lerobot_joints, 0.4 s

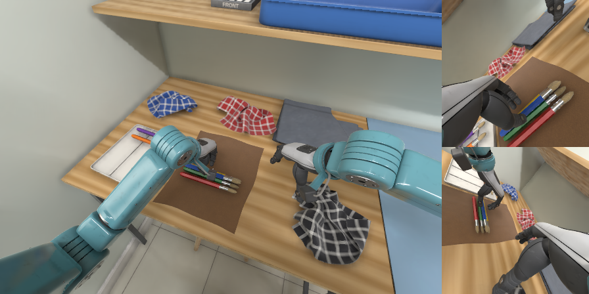R joints 64 44 -67 128 42 -77 49, 450 -110 902, 0 0 -100, 88 47 0, 96, tips 15 -12 123, 21 106 124, 4 106 125. L joints 30 14 -31 112 11 -87 22, 503 106 828, 0 0 -100, -97 24 0, 21, tips 15 -29 124, 21 -65 125, 4 -65 126. Torso joints 272. Base. Head 9 49. Camera 159 12 1323, 65 10 -75, 15 -99 0
{"right_j1.pos": 64.2, "right_j2.pos": 44.5, "right_j3.pos": -66.9, "right_j4.pos": 128.4, "right_j5.pos": 41.5, "right_j6.pos": -77.5, "right_j7.pos": 48.8, "right_grip.pos": 100, "right_thumb_x.pos": 15.1, "right_thumb_y.pos": -12.1, "right_thumb_z.pos": 123.1, "right_index_x.pos": 21.2, "right_index_y.pos": 105.7, "right_index_z.pos": 124.2, "right_middle_x.pos": 4.0, "right_middle_y.pos": 106.4, "right_middle_z.pos": 125.3, "left_j1.pos": 30.0, "left_j2.pos": 14.1, "left_j3.pos": -31.2, "left_j4.pos": 111.8, "left_j5.pos": 10.6, "left_j6.pos": -86.8, "left_j7.pos": 22.4, "left_grip.pos": 22, "left_thumb_x.pos": 14.6, "left_thumb_y.pos": -28.6, "left_thumb_z.pos": 124.4, "left_index_x.pos": 21.1, "left_index_y.pos": -64.9, "left_index_z.pos": 125.4, "left_middle_x.pos": 4.4, "left_middle_y.pos": -65.0, "left_middle_z.pos": 125.5, "t1.pos": 271.5, "forward.pos": 0.0, "left.pos": 0.0, "turn_left.pos": 0.0, "pan.pos": 8.7, "tilt.pos": 48.8}

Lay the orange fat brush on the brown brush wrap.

{"right_j1.pos": 64.2, "right_j2.pos": 44.5, "right_j3.pos": -66.8, "right_j4.pos": 128.4, "right_j5.pos": 41.6, "right_j6.pos": -77.5, "right_j7.pos": 48.8, "right_grip.pos": 100, "right_thumb_x.pos": 15.0, "right_thumb_y.pos": -12.0, "right_thumb_z.pos": 123.1, "right_index_x.pos": 21.2, "right_index_y.pos": 105.6, "right_index_z.pos": 124.3, "right_middle_x.pos": 4.0, "right_middle_y.pos": 106.3, "right_middle_z.pos": 125.3, "left_j1.pos": 30.8, "left_j2.pos": 20.5, "left_j3.pos": -24.2, "left_j4.pos": 111.6, "left_j5.pos": 18.7, "left_j6.pos": -83.7, "left_j7.pos": 16.9, "left_grip.pos": 23, "left_thumb_x.pos": 14.8, "left_thumb_y.pos": -28.3, "left_thumb_z.pos": 124.5, "left_index_x.pos": 21.1, "left_index_y.pos": -65.0, "left_index_z.pos": 125.4, "left_middle_x.pos": 4.4, "left_middle_y.pos": -65.1, "left_middle_z.pos": 125.5, "t1.pos": 271.5, "forward.pos": 0.1, "left.pos": -0.1, "turn_left.pos": 0.0, "pan.pos": 8.7, "tilt.pos": 48.8}
